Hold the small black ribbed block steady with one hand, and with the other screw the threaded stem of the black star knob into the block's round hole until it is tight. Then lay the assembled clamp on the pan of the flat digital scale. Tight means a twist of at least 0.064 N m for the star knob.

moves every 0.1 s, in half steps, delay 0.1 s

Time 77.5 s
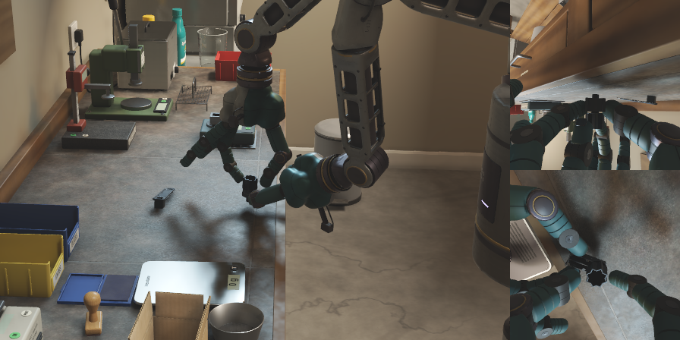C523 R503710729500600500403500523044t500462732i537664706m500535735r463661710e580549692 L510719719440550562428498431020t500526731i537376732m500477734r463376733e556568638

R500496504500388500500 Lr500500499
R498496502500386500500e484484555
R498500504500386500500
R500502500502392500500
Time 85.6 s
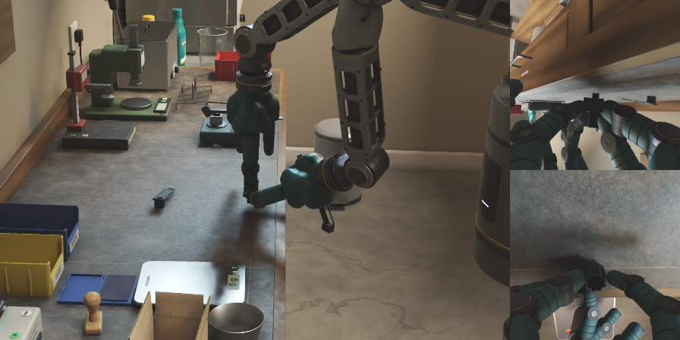C523 R503713729500600500505500600031t500471732i537664706m500531734r463661709e582564678 L510719719440550562428498431019t500523730i537377732m500476735r463376732e556568638

Rt500499500i500499500m500499500r500503497 Lt500487495m500527489
Rt500505499i500501499m500499499r500503497
Rt500510498i500503498m500492497r500499500 Lm500526489
Rt500514495i500497502m500482493r500494505 Lm500525490
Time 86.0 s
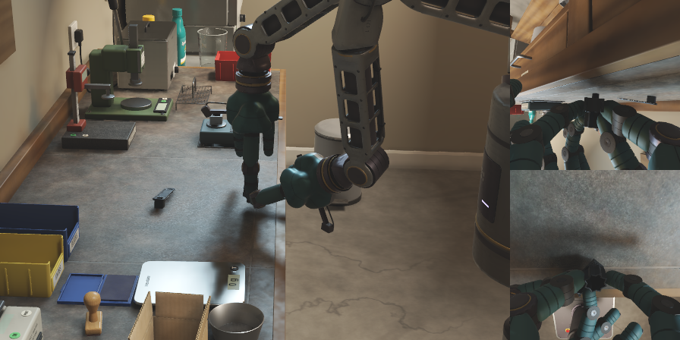C523 R503713729500600500505500600027t500472731i537659712m500527734r463658712e582564678 L510719719440550562427498431019t500523730i537376732m500476735r463376732e556568638

Rt500513496i500490507m500481493r500491507
Ri500490508m500480493r500492506
Ri500490507r500494504 Lt500493497m500515494
Ri500489507r500497502 Lt500499499m500503499
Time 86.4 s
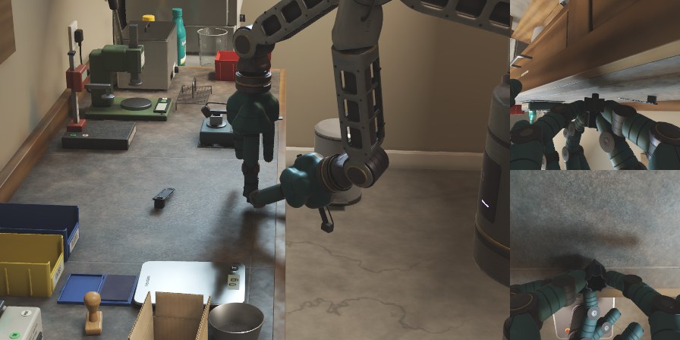C523 R503713729500600500505500600025t500473731i537646721m500527733r463642725e582565678 L510719719440550562427498431020t500524730i537376732m500476735r463376732e556568638

Ri500492505 Lt500501500m500499500
Ri500491505r500502499 Lt500501500m500499500
Ri500491505 Lt500502500m500499500
Lt500503500m500498500
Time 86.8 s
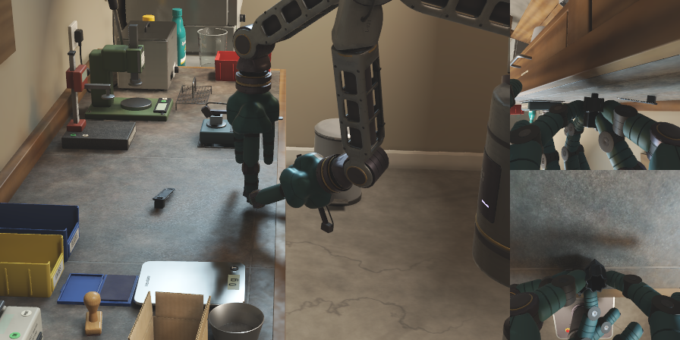C523 R503713729500600500505500600025t500473731i537634728m500526733r463642725e582565678 L510719719440550562428498431024t500526730i537376732m500473735r463376732e556568638

Ri500493503 Lt500509500i500487494m500493499r500487494
Ri500494503 Lt500514501i500475486m500486499r500478488
Lt500517501i500470482m500484499r500478487
Ri500495502 Li500479486m500490500r500479486
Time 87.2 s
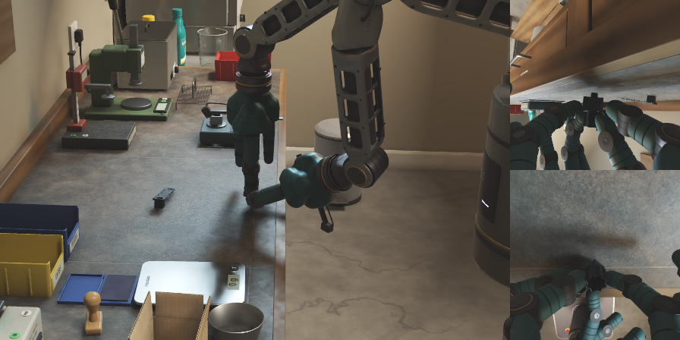C523 R503713729500600500505500600025t500473731i537628731m500526733r463642724e582565678 L510719719440550562428498431048t500537731i537353720m500461734r463357722e556568638

Lt500508501i500485488r500484488
Li500491492r500488491
Li500493494r500491493
hold
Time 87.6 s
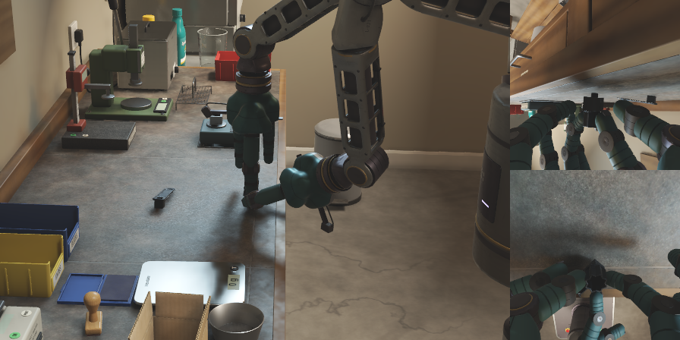C523 R503713729500600500505500600025t500473731i537624732m500526733r463642724e582565678 L510719719440550562428498431059t500545732i537337707m500457735r463339709e556568638

Lr500496497
hold
L506496496
L519494483
R502490500 L532490468
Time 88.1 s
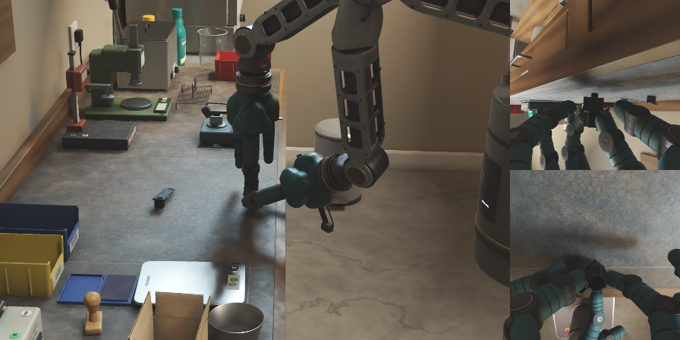C523 R503713729500600500505500600025t500473731i537624732m500526733r463642724e582565678 L510719718440550562428498431060t500545732i537336707m500457735r463336707e556567637

R502472500 L545488457
R501458492500496502500e510486495 L549484453500500500500e506490472
R494456473500488504500e515486489 L553480456498500498500
R486464449498480504500e515492485 L555470458494500494500
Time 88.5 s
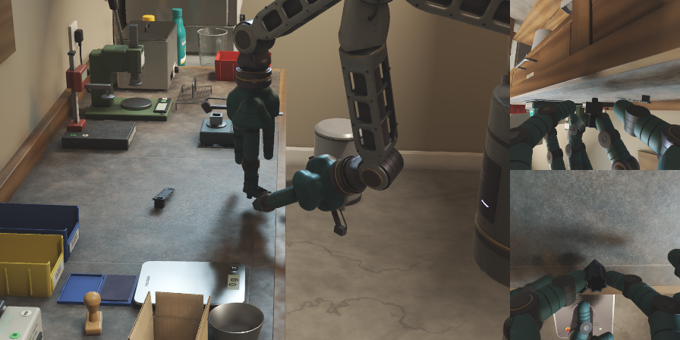C523 R503707727499600500502500600025t500473731i537624732m500526733r463642724e584561676 L520716708440551561428498431060t500545732i537336707m500457735r463336707e558564631

R473474422498472506500e515498481 L563454460489500487500
R467482399498464506500e518502477 L567440465483500483500
R466486385497460508500e518506475 L568432471479502480500
R464484383497458510500e518506475 L560438476481502481500
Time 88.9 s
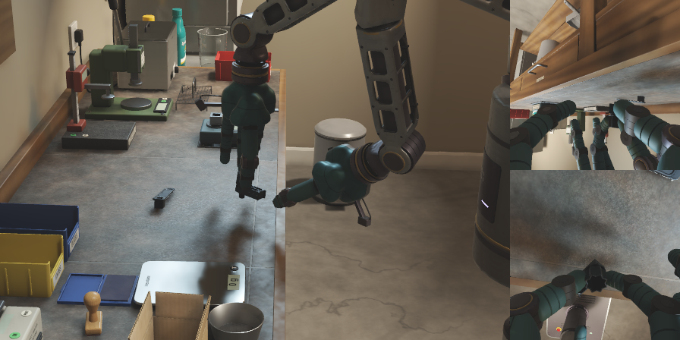C523 R497704711496600498482501598025t500473731i537624732m500526733r463642724e589560672 L531708701444561557428499431060t500545732i537336707m500457735r463336707e567544631

R464484383497458512500e518506477 L545452483485500485500
R462484383497458512500e513506483 L529470492491500489500
R462486381497458512500e511510483 L514484499494500496500
R462484383497458514500
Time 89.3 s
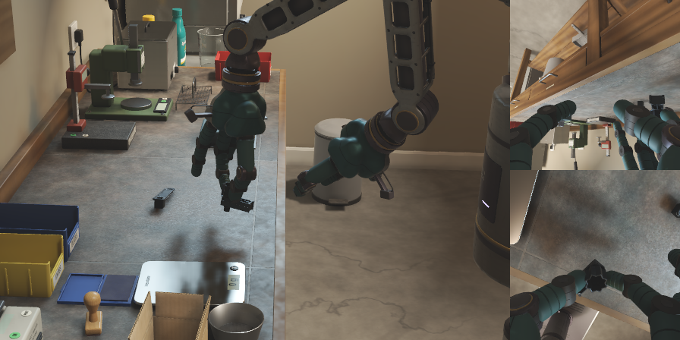C523 R488701684490599496450499587025t500473731i537624732m500526733r463642724e593561667 L540700697450570551427499431060t500545732i537336707m500457735r463336707e577530632

R464486381497458514500e500498502
R464484383497458514500e489488519
R462482383499460514500e480486531
R462480383499460514500e476494530
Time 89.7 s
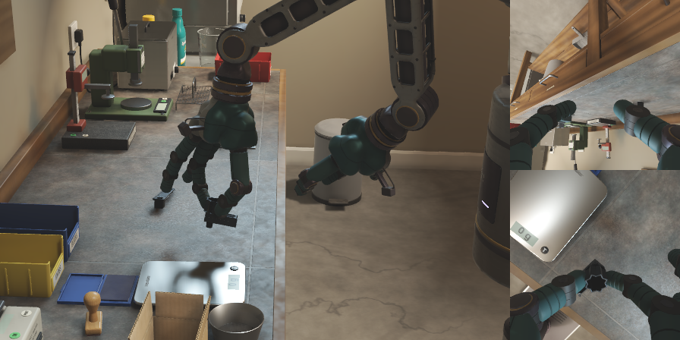C523 R479699660484598492427493568025t500473731i537624732m500526733r463642724e592560668 L540700697450570551427498431060t500545732i537336707m500457735r463336707e577529632

R462482381499460514500e470504532
R464482385499460514500e468512530
R465484395499462514500e468522526 L502498502
R472494412499468514500e471530518
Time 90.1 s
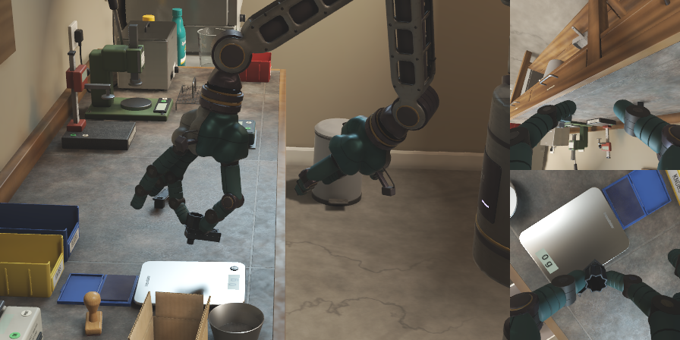C523 R472696639479597490413486547025t500473731i537624732m500526733r463642724e588562672 L540700697450570551427498431060t500545732i537336707m500457735r463336707e577529633

R480516440497480510500e473536516
R490534467496488506500
R497542492496496504500
R500534500
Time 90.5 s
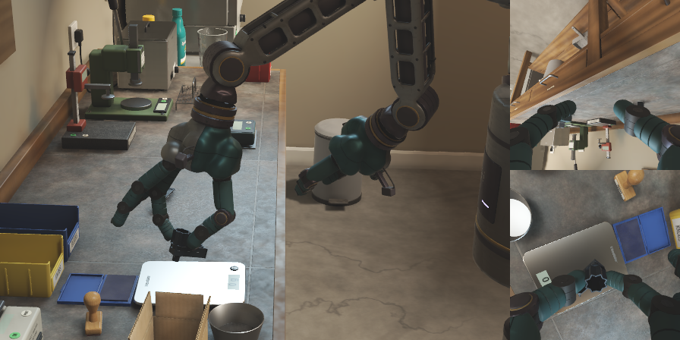C523 R468702627476596488408482534025t500473731i537624732m500526733r463642724e584569673 L540700697450570551427498431060t500545732i537336707m500457735r463336707e577529633

R502516504
hold
hold
hold
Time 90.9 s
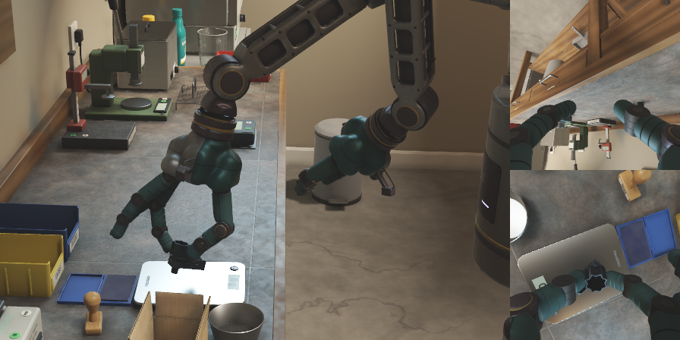C523 R468705627475596487408481535025t500473731i537624732m500526733r463642724e584570673 L540700697450570551427498431060t500545732i537336707m500457735r463336707e577529632

hold
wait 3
L502496504
hold
hold
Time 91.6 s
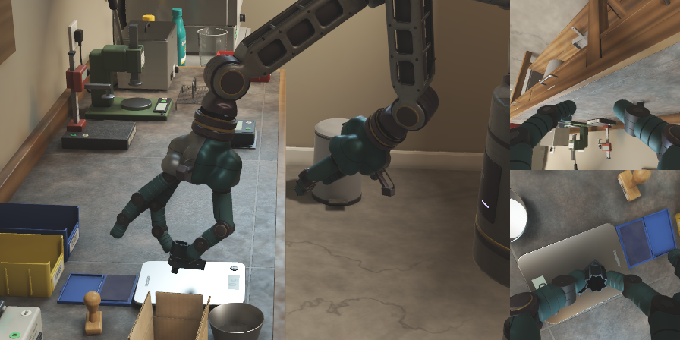C523 R468705627475596487408481535025t500473731i537624732m500526733r463642724e584570673 L540700697450570551427498431060t500545732i537336707m500457735r463336707e577529633

L504498502
hold
Re489508511
Re482504521
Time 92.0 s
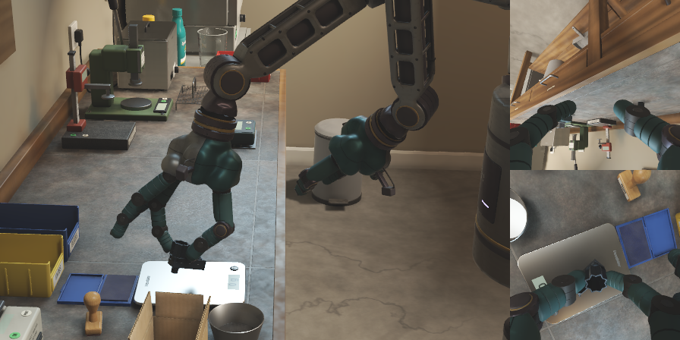C523 R468705627475596487408481535025t500473731i537624732m500526733r463642724e583569673 L540700698450570551427498431060t500545732i537336707m500457735r463336707e577530633

R502494504e480502527
Re480502527
Re478504529
R502500502502498500500
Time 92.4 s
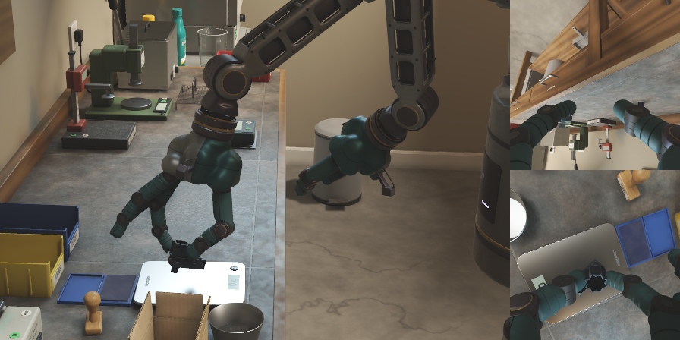C523 R468705627475596487408481535025t500473731i537624732m500526733r463642724e580567678 L540700698450570551427498431060t500545732i537336707m500457735r463336707e576530633

R502510500508494501500
R502522498512492503500
R502524498514492503500
R502518500510494503500
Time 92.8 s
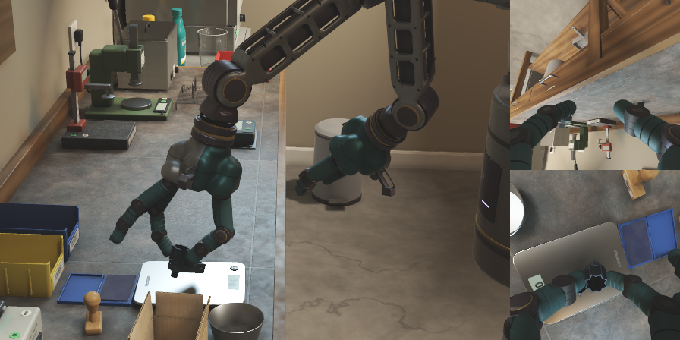C523 R468709627475597494407478529025t500473731i537624732m500526733r463642724e580573675 L540700697450570551427498431060t500545732i537336707m500457735r463336707e576530633

R502512500506498502500
R502506504
R504502504500500502500
hold
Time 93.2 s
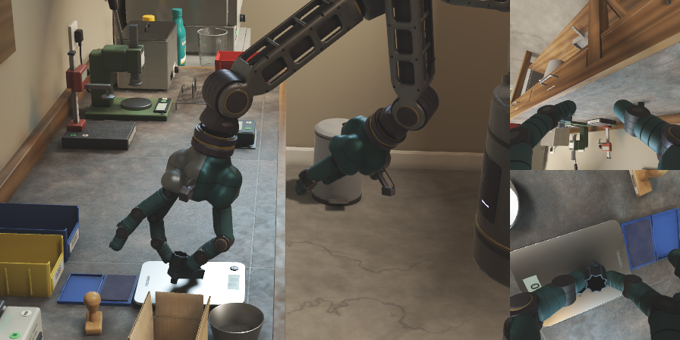C523 R468711627474596495407476528025t500473731i537624732m500526733r463642724e581576674 L540700698450570551427498431060t500545732i537336707m500457735r463336707e576530633

hold
hold
R502498502
R502500502
hold
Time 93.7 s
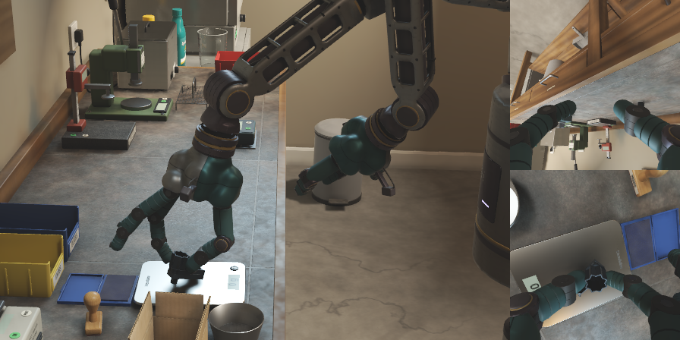C523 R468711627474596495407476528025t500473731i537624732m500526733r463642724e581576674 L540700698450570551427498431060t500545732i537336707m500457735r463336707e576530633

hold
hold
Rt500506498m500491497
Rt500499500m500499500
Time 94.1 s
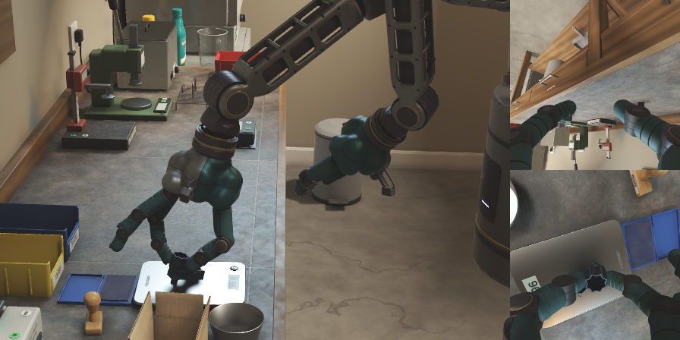C523 R468712627474596495407476528025t500473731i537624732m500527734r463642724e581576674 L540700698450570551427498431060t500545732i537336707m500457735r463336707e576530633

Rm500501500
Rt500498500m500501500
Rt500498500m500502500
Rt500497500m500502500
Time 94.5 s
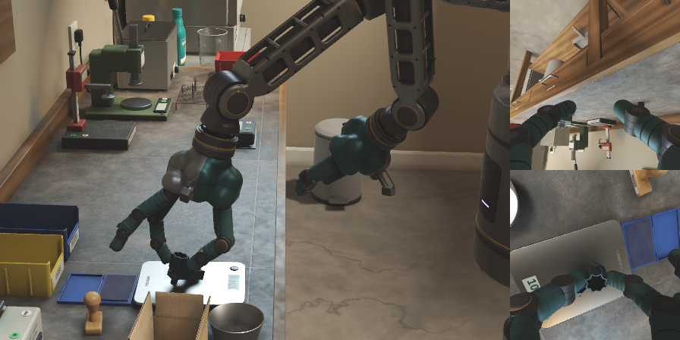C523 R468712627474596495407476528030t500471731i537624732m500529734r463642724e581576674 L540700698450570551427498431060t500545732i537336707m500457735r463336707e576530633

Rt500489500i500516492m500509500r500509494
Rt500484500i500522488m500514500r500515489
Rt500482500i500526484m500517500r500516488
Ri500521486m500511500
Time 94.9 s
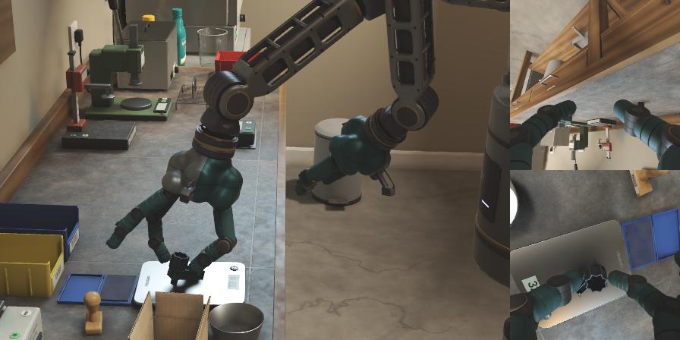C523 R468712627474596495407476528051t500460731i537641724m500539734r463653717e581576674 L540700698450570551427498431060t500545732i537336707m500457735r463336707e576530633

Ri500517487r500508493
Ri500511491
Ri500507494r500506494
Rr500505496
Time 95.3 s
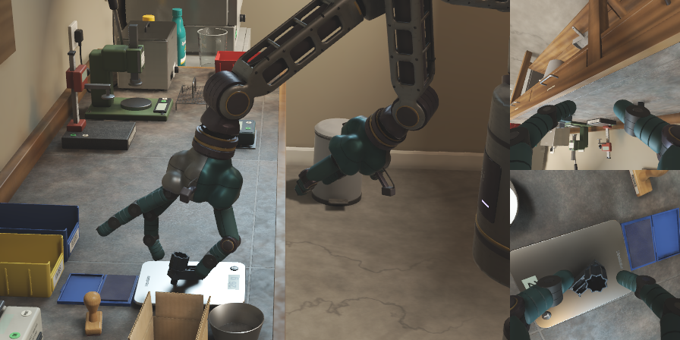C523 R468712627474596495407476528069t500450731i537661709m500547734r463660710e581576674 L540700698450570551427498431060t500545732i537336707m500457735r463336707e576530633

R506488502r500505496
R510472503
R514456503r500501499
R516446505
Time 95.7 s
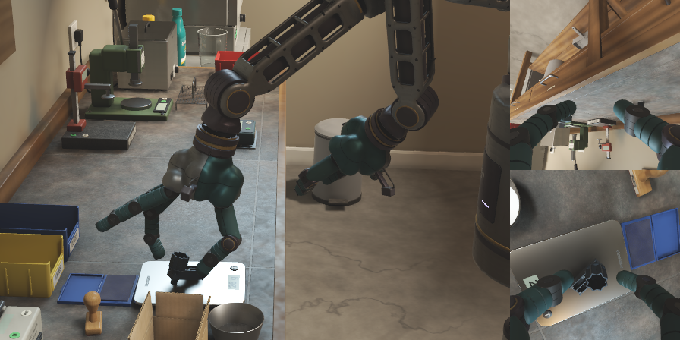C523 R468709627474596495407476528069t500450731i537664707m500547734r463665706e582571674 L540700698450570551427499431060t500545732i537336707m500457735r463336707e576530633

R519444509
R523444512r500502498
R533444518498500500500
R546440527496500500500
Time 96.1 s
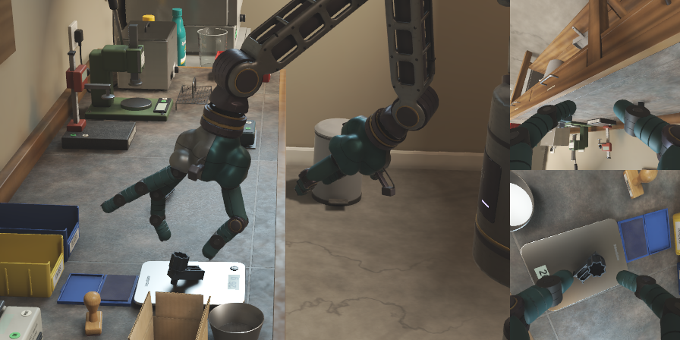C523 R472699629473596494407476528069t500450731i537664707m500547734r463662709e587558675 L540700698450570551427499431060t500545732i537336707m500457735r463336707e576530633

R560432536494500500500
R567428543494500500500
R571426545494498500500
R573426545494498500500
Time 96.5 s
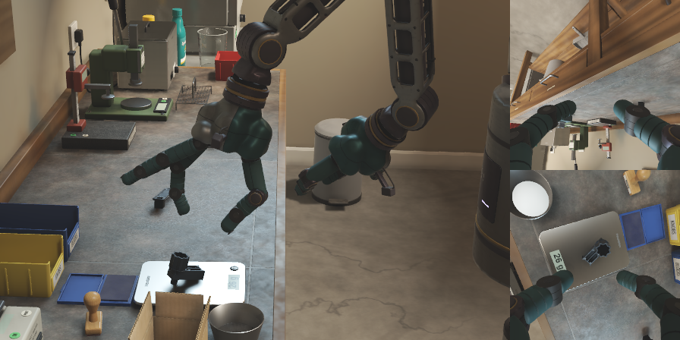C523 R484686636470595489408475529069t500450731i537664707m500547734r463662709e596536683 L540700698450570551427499431060t500545732i537336707m500457735r463336707e576530633

R567430543494500498500
R559438538496500498500
R546452531496500496500
R534464523
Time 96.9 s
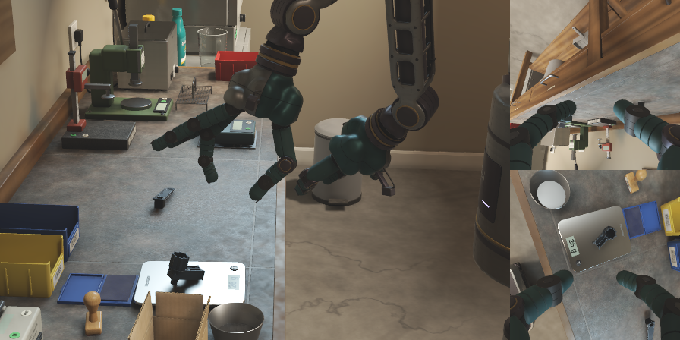C523 R497673643468594484408474529069t500450731i537664707m500547734r463662709e604519694 L540700698450570551427499431060t500545732i537336707m500457735r463336707e576530632

R521478516500500496500
hold
hold
hold
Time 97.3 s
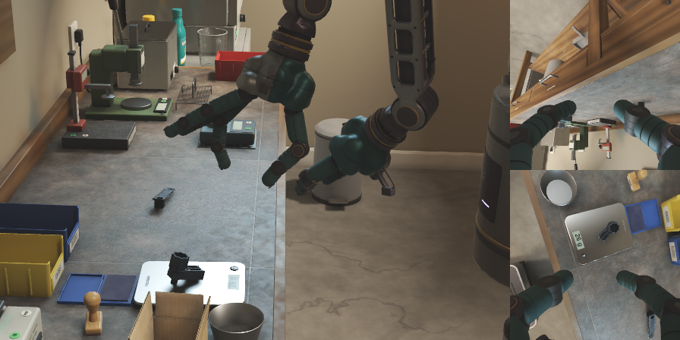C523 R500669646470594483408475529069t500450731i537664707m500547734r463662709e606516696 L540700698450570551427499431060t500545732i537336707m500457735r463336707e576530632

R502496502
hold
hold
hold
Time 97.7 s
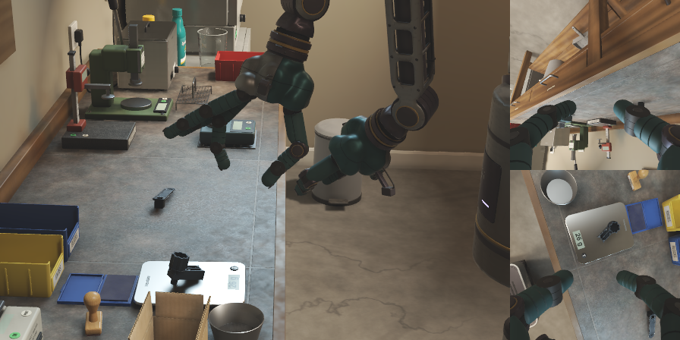C523 R500669646470594484407476529069t500450731i537664707m500547734r463662709e606517695 L540700698450570551427498431060t500545732i537336707m500457735r463336707e576530633

hold
R502496502
hold
hold
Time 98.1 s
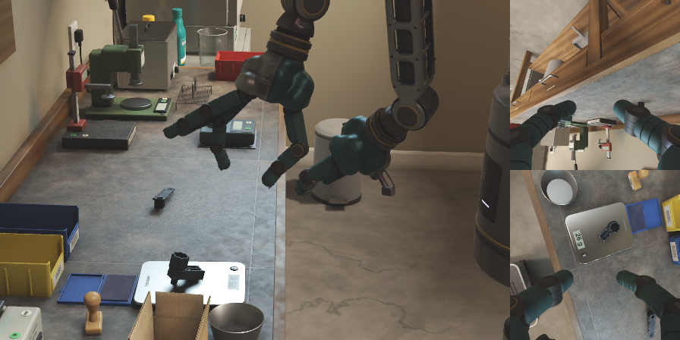C523 R500669646470594484407476529069t500450731i537664707m500547734r463662709e606517695 L540700698450570551427498431060t500545732i537336707m500457735r463336707e576530633

hold
hold
hold
hold
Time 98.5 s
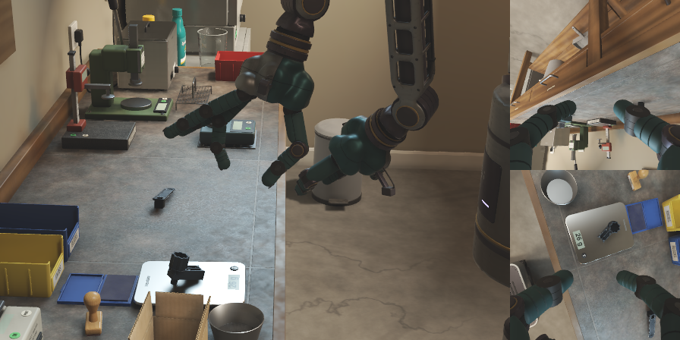C523 R500669646470594484407476529069t500450731i537664707m500547734r463662709e606517695 L540700698450570551427498431060t500545732i537336707m500457735r463336707e576530633

done
